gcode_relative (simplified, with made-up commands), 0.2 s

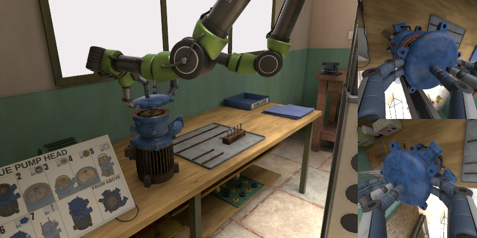R 588 -32 367, 15 41 -90, -34 -83 -43, 50, tips 0 -34 145, 12 33 147, -12 33 146. L 620 72 356, -9 -43 -90, -20 -88 44, 51, tips 0 34 145, 12 -34 147, -12 -34 147. Base. Camera 5 854 592, 47 -83 -31, -87 -48 -4

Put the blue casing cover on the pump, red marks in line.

T1 G91 G1 X0.7 Y4.0 Z-3.9 A0.0 B0.0 C0.0 S34.9
T2 G91 G1 X0.7 Y4.6 Z-4.3 A0.0 B0.0 C0.0 S36.1
